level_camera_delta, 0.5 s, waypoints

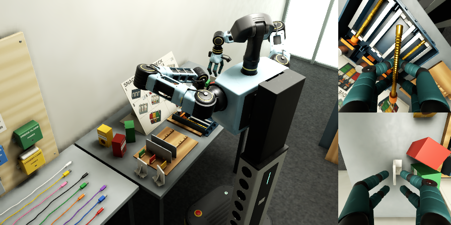R 283 1030 1664, 0 100 0, -59 0 -81, 22, tips 18 -19 131, 19 19 131, -19 19 131, -19 -19 131. L 147 1054 1331, -2 100 8, 14 8 -99, 0, tips 19 7 130, 19 -2 129, -19 -4 129, -19 4 129. Base. Camera 1948, 0 63 78, 100 -1 0

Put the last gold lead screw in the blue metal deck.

R500500500500500500501t500500500i500500500m500500500r500500500 L539523534492577501500t500492496i500512493m500512494r500488494 B500500500
